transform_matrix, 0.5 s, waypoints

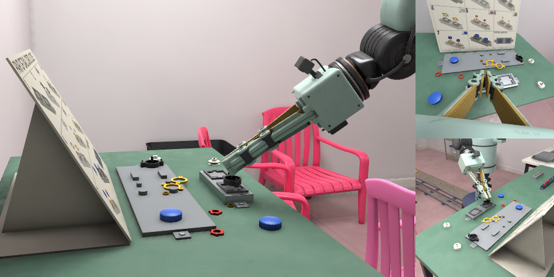R 732 657 71, 25 75 -62, 95 -32 0, 4. Camera -75 957 293, 94 -28 -21, -29 -96 2
matrix: 0.194 0.948 0.252 0.732 0.585 -0.318 0.746 0.657 0.787 0.003 -0.617 0.071; gripper: 0.004

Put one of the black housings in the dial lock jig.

matrix: 0.194 0.947 0.254 0.732 0.585 -0.320 0.745 0.657 0.787 0.004 -0.616 0.062; gripper: 0.000
